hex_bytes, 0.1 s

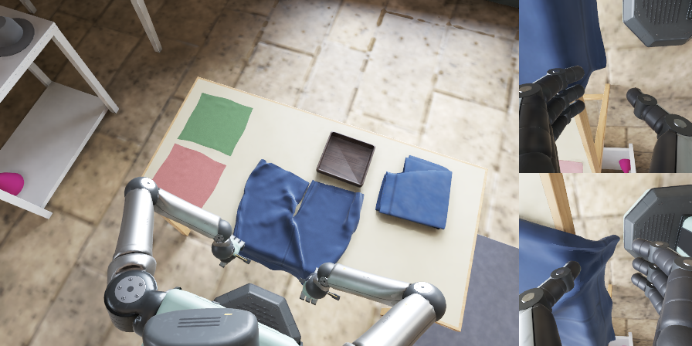R 158 1412 95, 4 100 9, -38 10 -92, 61, tips 0 -39 145, 23 38 147, 0 39 147, -23 39 146. L -163 1412 222, 3 100 9, -52 9 -85, 49, tips 0 34 145, 23 -33 147, 0 -32 147, -23 -32 147. Base. Camera 1443, -3 93 38, 100 3 0

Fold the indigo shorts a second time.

80A8007FF80080080084880080080080080080080080080080080080080E7FF80A80080080099F800800800800800800800800800800800800800800800
